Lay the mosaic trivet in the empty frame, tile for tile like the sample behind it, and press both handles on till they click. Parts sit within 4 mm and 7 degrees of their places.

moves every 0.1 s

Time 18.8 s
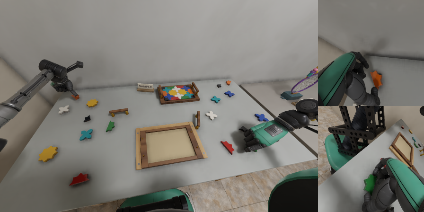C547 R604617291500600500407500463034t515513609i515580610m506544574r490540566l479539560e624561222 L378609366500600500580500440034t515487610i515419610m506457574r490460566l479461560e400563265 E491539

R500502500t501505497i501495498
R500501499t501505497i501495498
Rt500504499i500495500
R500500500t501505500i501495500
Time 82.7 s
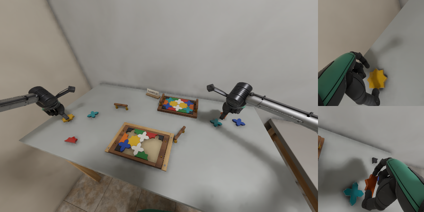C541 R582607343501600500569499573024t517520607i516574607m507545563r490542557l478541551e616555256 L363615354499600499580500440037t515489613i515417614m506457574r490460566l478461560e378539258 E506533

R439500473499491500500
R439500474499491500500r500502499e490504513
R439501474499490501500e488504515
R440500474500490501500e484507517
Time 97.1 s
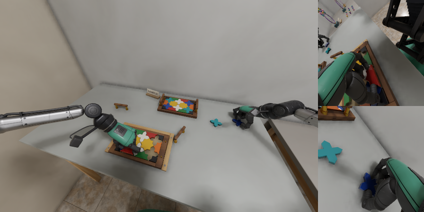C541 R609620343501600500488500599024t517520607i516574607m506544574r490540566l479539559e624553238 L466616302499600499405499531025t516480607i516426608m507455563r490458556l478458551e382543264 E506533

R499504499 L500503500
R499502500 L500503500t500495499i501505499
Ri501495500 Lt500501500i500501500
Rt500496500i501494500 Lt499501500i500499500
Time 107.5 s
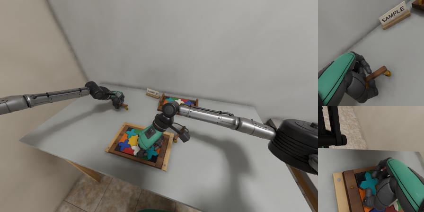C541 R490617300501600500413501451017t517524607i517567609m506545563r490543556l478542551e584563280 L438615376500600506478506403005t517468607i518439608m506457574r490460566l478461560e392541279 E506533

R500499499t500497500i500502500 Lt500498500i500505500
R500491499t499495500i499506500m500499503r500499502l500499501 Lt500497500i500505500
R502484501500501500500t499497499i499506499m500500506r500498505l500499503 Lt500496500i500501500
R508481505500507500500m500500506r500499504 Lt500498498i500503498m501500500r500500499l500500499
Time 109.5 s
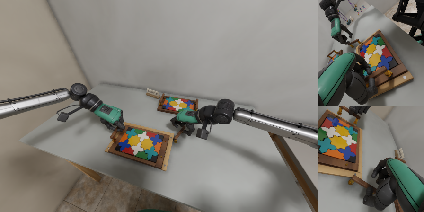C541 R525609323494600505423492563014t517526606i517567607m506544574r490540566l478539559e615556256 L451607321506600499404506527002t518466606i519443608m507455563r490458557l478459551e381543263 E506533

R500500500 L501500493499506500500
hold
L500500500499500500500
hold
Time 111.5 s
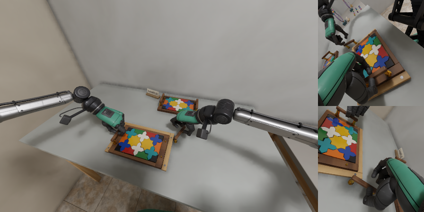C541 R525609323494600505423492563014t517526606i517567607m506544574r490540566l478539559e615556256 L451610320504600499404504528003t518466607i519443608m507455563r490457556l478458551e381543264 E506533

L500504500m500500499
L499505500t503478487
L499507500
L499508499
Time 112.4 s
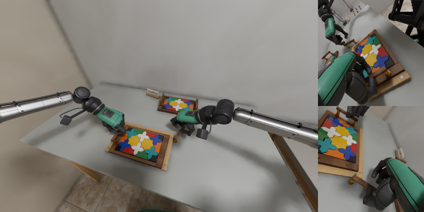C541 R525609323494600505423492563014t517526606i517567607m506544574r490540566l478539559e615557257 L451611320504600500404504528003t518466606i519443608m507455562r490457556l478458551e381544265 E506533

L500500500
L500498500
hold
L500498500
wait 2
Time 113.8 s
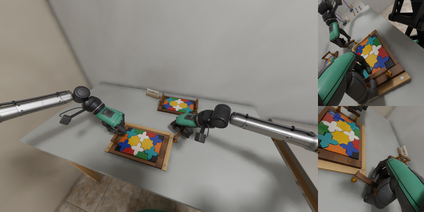C541 R525615323495600504423493563008t517531606i518563607m506544574r490540566l478539559e614558257 L452609320504600499404504528009t518471607i518439609m507455563r490457557l478459551e381543264 E506533

Ri501496500 L502480505500493501500t499505499i499493499m500502508r500502506l501502506e498492497
Rt500502500i500496500 L505484511500486501500t499509500i499490500m500500506r500501503l500501505e500492500
Rt500503500i500496500 L508479520500476502500t498512501i498488499m500499505r500500502l500501503
Rt500503500i500496500 L510474526499468503500t498507500r500500502l500500502
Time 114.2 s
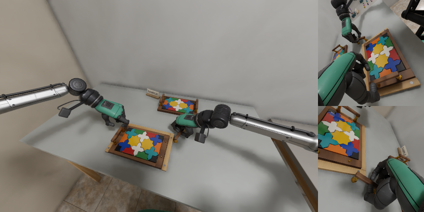C541 R525615323494600504423493563003t518533606i518559608m506544574r490540566l478539559e614558257 L454601325502600500400502507023t517480607i517428608m507457572r490460562l478461557e381540263 E506533

Rt500500499i500499499 L509477523499472503500
R500499500t501503498i501496498m500500498r500500498l501500499 L507484516500481501500t500500499r500500502l501500502
R500493500t501507496i502493496m500500497r500500497l501500497 L504492508500490500500r500500502
R499487499500499500500t501508496i502492496m500500497 Lr500500502
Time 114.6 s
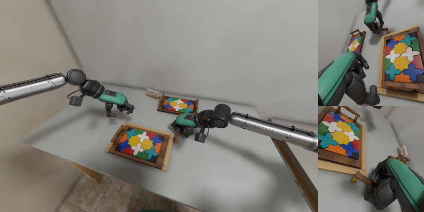C541 R525614323494600504423493563002t518534606i519558607m506544573r490540565l479539558e614558257 L456593333499600499403499476028t516483607i516424607m507456574r490460564l479461559e381538264 E506533

R495484495500497500500t500509496i501491496m500500497r500500497 Lr500500502
R488484489500493500500m500500497r500500497l501501497
R478488480500488500500t501509496m500500497
R470494473500484500500i502491495m500500497r500500497
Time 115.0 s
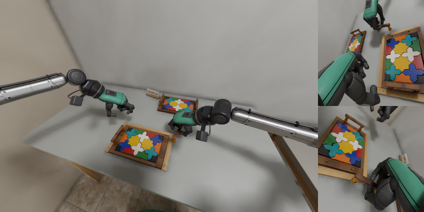C541 R519608318494600504417493555002t517534606i518558608m507544569r490540561l479540555e614556258 L456593333499600499403499476028t516483607i516424607m507456574r490460566l479461559e381538264 E506533

R466498470500481500500m500500497r500500497l500500498
R467499471500482500500
R475500477500486500500m500500497r500501497l500500498
R484500485500491500500e493499509
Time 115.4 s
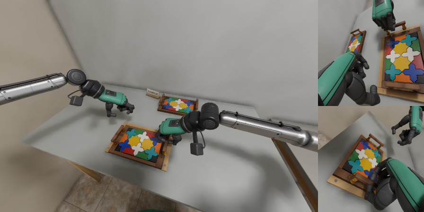C541 R506608306494600502406493532002t518534606i519557608m507544566r490540558l479540553e609558264 L457593333499600499403499476028t516483607i516424607m507456574r490460566l479461559e382538264 E506533

R492499493500495500500 L500499500
Rm500501498r500501499l500501499
hold
hold
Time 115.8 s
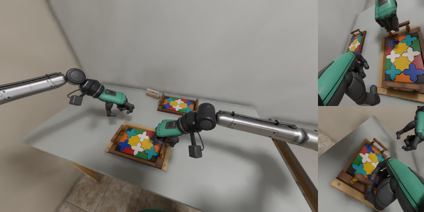C541 R504607305494600502404493528002t518534606i519557608m507545563r490541557l479541551e608557265 L456593333499600499403499476028t516483607i516424607m507456574r490460566l479461559e381538264 E506533

R500502500499503500500r499501499l500501500
R499503500499505500500
R499503500
R500503500
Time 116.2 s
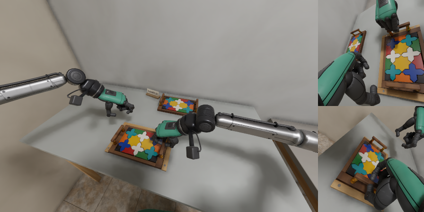C541 R504609305494600502406493532002t518534606i519557608m507545563r490542556l478542551e608558265 L456593333499600499403499476028t516483607i516424607m507456574r490460566l479461559e381538264 E506533

R500503500
R500503500
R500502500
R500502500
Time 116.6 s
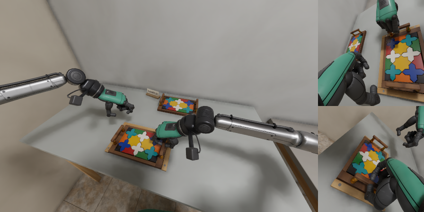C541 R504610305494600502406493532002t518534606i519557608m507545563r490542556l478542551e608558265 L456593333499600499403499476028t516483607i516424607m507456574r490460566l479461559e381538264 E506533

hold
hold
hold
R500499499500501499500t502515492i503486491r500501500
Rt503520488i504481487
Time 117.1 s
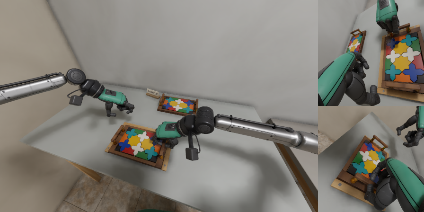C541 R504610305494600502406494533002t517534606i518557608m507545563r490542556l478542551e608558265 L456593333499600499403499476028t516483607i516424607m507456574r490460566l479461559e381538264 E506533

R500501500t503521487i504481486
R500502500t503522487i504480486
R500503500
R500505499i504480486
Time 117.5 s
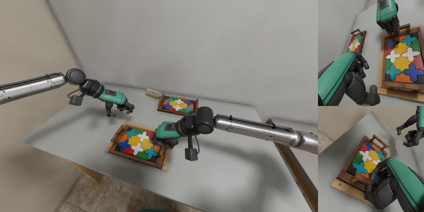C541 R504610305494600502406494533002t518534606i519558608m507545563r490543556l478542551e607559265 L456593333499600500403499476028t516483607i516424607m507456574r490460566l479461559e381538264 E506533

R500506499
R501507499
R501509499
R501510499
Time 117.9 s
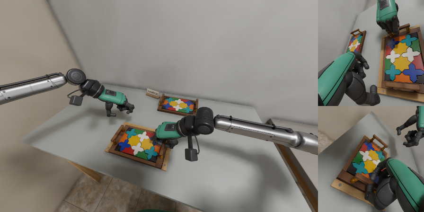C541 R504611305494600503406493533002t517534606i519558608m507545563r490543556l478542551e608559265 L456593333499600500403499476028t516483607i516424607m507456574r490460566l479461559e381538265 E506533

hold
R501508500
R501505500
R500502500
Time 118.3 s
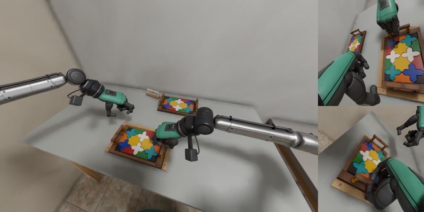C541 R504611305494600502406494533002t517534606i519558608m507545563r490543556l478542551e608559265 L456593333499600499403499476028t516483607i516424607m507456574r490460566l479461559e381538265 E506533

R500500500
R500498500
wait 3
R500500500t501512494i502489494
R500501500t500500499i500499500
Rt500499500i500501500
Rt500498500i500502500
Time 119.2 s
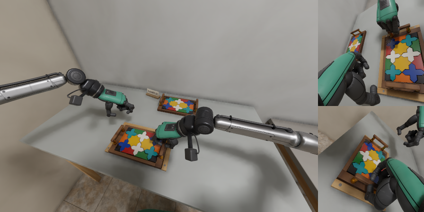C541 R504610305494600502406494533003t517533607i518558609m507545563r490543556l478542551e607559265 L456593333499600500403499476028t516483607i516424607m507456574r490460566l479461559e381538264 E506533

Rt500497500i500503500
R502500500t500499500i500500499
R510494503500502500500t500495500i499506499m500500501r500500501l500500501
R522489506500504499500t500491501i499511499m500499505r500499502
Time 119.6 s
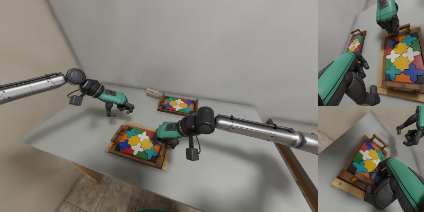C541 R505610305494600502406494534008t517531607i518562609m507545563r490543557l478542551e609558264 L456593333499600499403499476028t516483607i516424607m507456574r490460566l479461559e382538264 E506533

R538488510500507499500t499486500i498516498m500498507r500498506l501498505
R551489513499509499500t498489500i498513498m500498508r500499504l500499503
R559487516499511498500t499494499i499507500m500500506l501497504e525482467
R561484517499511498500m500501504r500500502l501498503e523480466
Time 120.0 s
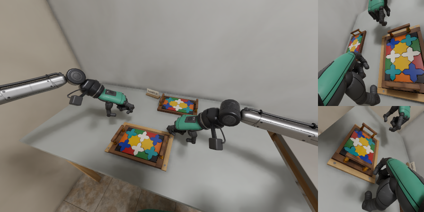C541 R526605311497600502411496546028t516517607i516578607m507543572r490541561l478540555e618553252 L456593333499600499403499476028t516483607i516424607m507456574r490460566l479461559e381538264 E506533

R561482517499511498500i500499501
R561483517499511498500i500499500r500500502
R559484516499511498500m500500501r500500502l500500501
R555484515499510498500r500500502
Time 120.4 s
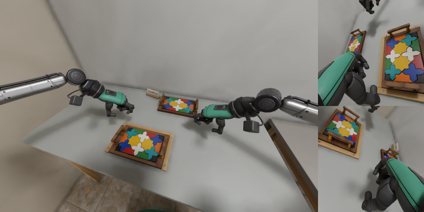C541 R552597318499600501420499560028t516517607i516577607m507544574r490541564l479538558e625547239 L456593333499600499403499476028t516483607i516424607m507456574r490460566l479461559e381538264 E506533

R542487512499508499500l500501501
R528492508499506499500r500500501
R514496504r500499501l500501501
hold
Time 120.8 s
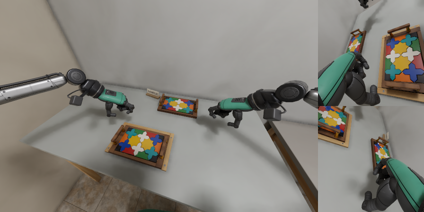C541 R566593322500600500426500567028t516517607i516577607m507544574r490541565l479539559e626545234 L456593333499600499403499476028t516483607i516424607m507456574r490460566l479461559e381538264 E506533

R500500500
hold
hold
hold
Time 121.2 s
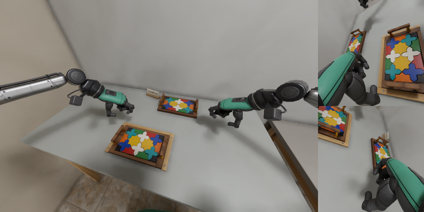C541 R566593322501600500426501567028t516517607i516577607m507544574r490540566l478539560e626545234 L456593333499600499403499476028t516483607i516424607m507456574r490460566l479461559e381538264 E506533

hold
hold
hold
hold
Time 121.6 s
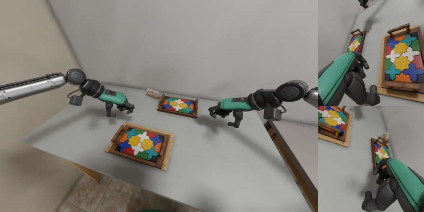C541 R566593322501600500426501567028t516517607i516577607m507544574r490540566l478539560e626545234 L456593333499600499403499476028t516483607i516424607m507456574r490460566l479461559e381538264 E506533

done
